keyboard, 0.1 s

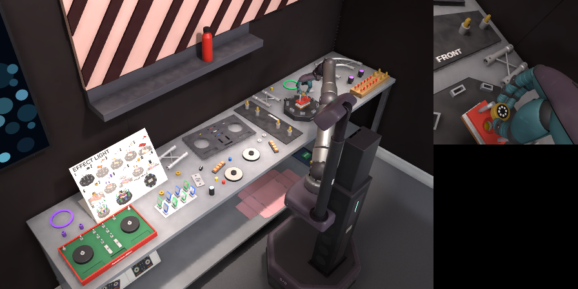R 513 1432 2074, -1 100 0, -90 -1 44, 21, tips 15 29 124, 24 65 125, 6 65 126, -10 43 56, -22 41 51. Base. Camera 1588, -1 67 75, 100 1 0

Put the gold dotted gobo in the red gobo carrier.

> f10 x15
